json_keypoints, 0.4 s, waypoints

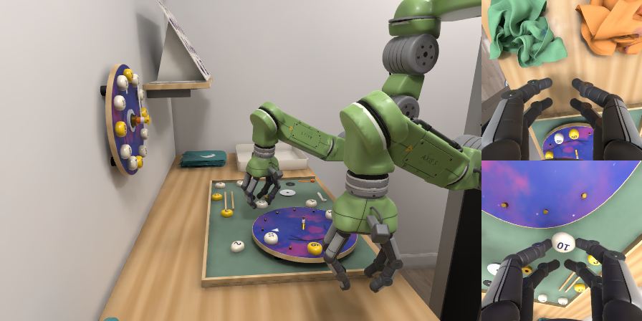R 542 -115 67, 7 -16 -98, 90 43 0, 33, tips 18 -21 147, 18 28 147, -18 11 144, -18 -11 144. L 431 339 123, 0 0 -100, 98 -18 0, 29, tips 19 23 147, 18 -23 146, -18 -23 146, -18 22 146. Base. Camera 643 784 463, -5 -96 -29, -100 6 -2
{"right": {"points": [532.7, -95.8, 184.7, 517.8, -126.4, 66.7, 565.4, -103.7, 66.5], "thumb": [18.0, -20.9, 147.3], "index": [18.4, 27.8, 147.1], "middle": [-18.4, 11.1, 143.7], "ring": [-18.4, -11.1, 143.7]}, "left": {"points": [431.2, 339.4, 242.9, 455.3, 334.6, 122.8, 406.8, 343.4, 122.9], "thumb": [18.6, 22.8, 146.6], "index": [18.4, -22.6, 146.4], "middle": [-18.4, -22.8, 146.5], "ring": [-18.4, 22.3, 146.4]}, "base": [0.0, 0.0, 0.000]}

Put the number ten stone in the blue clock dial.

{"right": {"points": [511.6, 14.7, 201.7, 524.3, -9.8, 83.4, 536.8, 26.3, 83.4], "thumb": [18.1, -12.6, 144.6], "index": [18.4, 15.3, 144.3]}, "left": {"points": [431.1, 339.2, 242.7, 455.2, 334.6, 122.7, 406.8, 343.3, 122.8], "thumb": [18.6, 22.2, 146.5], "index": [18.4, -22.9, 146.5], "middle": [-18.4, -23.2, 146.6], "ring": [-18.4, 22.2, 146.3]}, "base": [-0.1, -0.1, 0.000]}
